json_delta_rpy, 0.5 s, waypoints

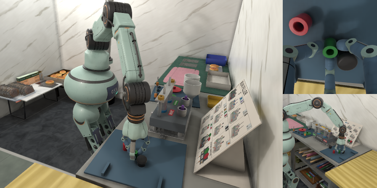R 408 -449 35, 0 0 -100, 95 -30 0, 26, tips 0 -20 146, 19 11 146, -19 11 146. Base. Camera 604 -993 543, -29 87 -41, 94 34 5

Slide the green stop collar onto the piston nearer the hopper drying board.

{"arm": {"position": {"x": -0.2, "y": 0.3, "z": 6.4}, "grip": 0.04, "thumb": {"thumb_x": 0.0, "thumb_y": 6.4, "thumb_z": -2.5}, "index": {"index_x": -7.6, "index_y": -4.1, "index_z": -3.4}, "middle": {"middle_x": 8.1, "middle_y": -4.3, "middle_z": -2.8}}, "base": {"forward": 0.1, "left": 0.0, "turn_left": 0.0}}
